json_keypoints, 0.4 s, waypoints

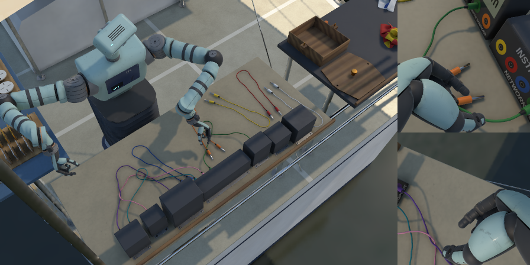R 438 -423 219, 56 66 -50, 18 -68 -71, 18, tips 13 18 105, 13 61 105, 5 37 62. L 612 140 94, 67 -44 -60, -8 -84 53, 18, tips 13 -18 105, 13 -61 106, 6 -37 62. Base. Camera 1367 -400 1628, -45 30 -84, 60 80 -3
{"right": {"points": [371.2, -502.3, 278.7, 434.8, -409.5, 232.7, 441.7, -435.6, 205.5], "thumb": [13.2, 17.9, 104.8], "index": [12.8, 61.1, 105.3], "middle": [5.3, 36.7, 62.1]}, "left": {"points": [531.1, 192.3, 165.7, 610.2, 123.4, 104.3, 613.3, 155.6, 84.0], "thumb": [12.9, -18.0, 104.6], "index": [12.7, -60.8, 105.5], "middle": [5.6, -36.8, 62.3]}, "base": [0.0, 0.0, 0.000]}

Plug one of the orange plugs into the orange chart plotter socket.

{"right": {"points": [371.0, -502.5, 278.7, 434.5, -409.6, 232.8, 441.5, -435.8, 205.4], "thumb": [13.3, 18.0, 104.8], "index": [12.8, 61.0, 105.4], "middle": [5.2, 36.9, 62.6]}, "left": {"points": [510.3, 183.0, 151.3, 588.6, 134.1, 72.3, 594.4, 171.0, 64.4], "thumb": [13.0, -17.8, 104.6], "index": [12.8, -60.6, 105.6], "middle": [5.6, -36.8, 62.4]}, "base": [0.1, 0.0, 0.000]}
